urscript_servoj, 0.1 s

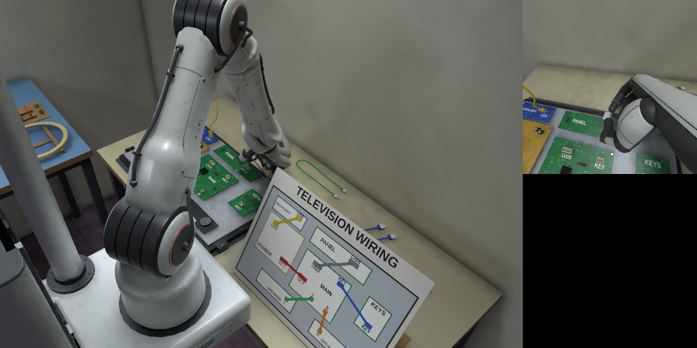R joints -27 36 121 -36 -17 93, 539 350 62, -18 56 -81, 96 -7 -27, 7, tips 24 46 154, 25 85 156, 9 63 95, -14 59 84, -31 58 76. Torso joints 585. Base. Camera -111 -494 967, 47 58 -67, 78 -63 0
servoj([-0.4644, 0.6254, 2.1031, -0.6358, -0.3054, 1.6271])
rq_move(242)
set_thumb([0.024, 0.046, 0.154])
set_index([0.025, 0.085, 0.156])
set_middle([0.009, 0.063, 0.095])
set_ring([-0.014, 0.059, 0.084])
set_little([-0.031, 0.058, 0.076])
set_torso([0.585])
set_base([0.000, 0.000, 0.0000])

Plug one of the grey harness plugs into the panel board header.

servoj([-0.4174, 0.5809, 2.1128, -0.9073, -0.4614, 1.7795])
rq_move(249)
set_thumb([0.025, 0.049, 0.153])
set_index([0.025, 0.083, 0.155])
set_ring([-0.014, 0.059, 0.085])
set_little([-0.030, 0.057, 0.077])
set_base([0.000, 0.000, -0.0001])
